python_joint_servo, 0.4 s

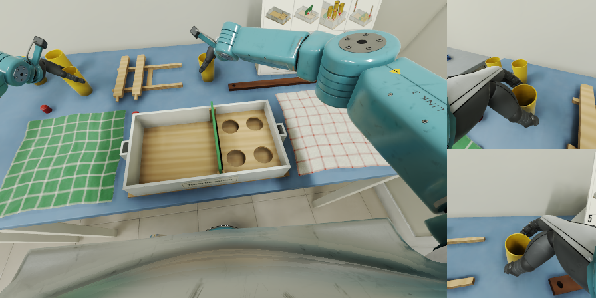R joints 90 3 -102 47 51 -39 107, 732 8 77, 25 52 -82, 90 -43 0, 74, tips 15 2 124, 21 91 125, 4 92 125. L joints 74 54 -71 63 49 -39 88, 695 476 76, 46 -34 -82, -59 -81 0, 77, tips 15 -1 125, 21 -92 126, 4 -92 125. Torso joints 273. Base. Camera 146 -5 489, 47 -4 -88, -8 -100 0
right.servo_j([1.573, 0.055, -1.779, 0.828, 0.881, -0.675, 1.869])
right.gripper.move(0.074)
right.move_thumb(0.015, 0.002, 0.124)
right.move_index(0.021, 0.091, 0.125)
right.move_middle(0.004, 0.092, 0.125)
left.servo_j([1.283, 0.946, -1.240, 1.094, 0.860, -0.680, 1.540])
left.gripper.move(0.077)
left.move_thumb(0.015, -0.001, 0.125)
left.move_index(0.021, -0.092, 0.126)
left.move_middle(0.004, -0.092, 0.125)
torso.move(0.273)
base.move(0.000, 0.000, 0.000)

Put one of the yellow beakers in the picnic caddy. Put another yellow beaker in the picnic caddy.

right.gripper.move(0.059)
right.move_thumb(0.015, 0.009, 0.124)
right.move_index(0.021, 0.081, 0.125)
right.move_middle(0.004, 0.084, 0.125)
left.gripper.move(0.064)
left.move_thumb(0.015, -0.006, 0.125)
left.move_index(0.021, -0.087, 0.126)
left.move_middle(0.004, -0.084, 0.125)
